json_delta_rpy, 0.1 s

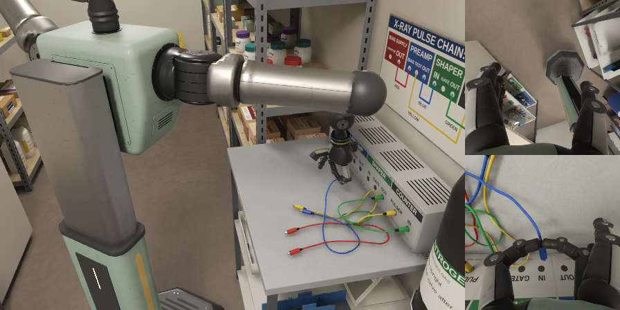R 447 -493 68, 9 -5 -100, 72 69 3, 1, tips 0 -12 129, 23 86 141, 0 7 130, -23 86 141. L 373 357 327, 0 0 -100, 0 -100 0, 126, tips 0 76 145, 23 -74 147, 0 -74 147, -23 -74 147. Camera -592 -688 819, 73 42 -54, 47 -88 -4

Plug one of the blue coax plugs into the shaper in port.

{"right": {"position": {"x": 6.4, "y": -7.6, "z": -7.7}, "rotation": {"roll": 0.0, "pitch": -0.1, "yaw": -1.5}, "grip": 0.00}}
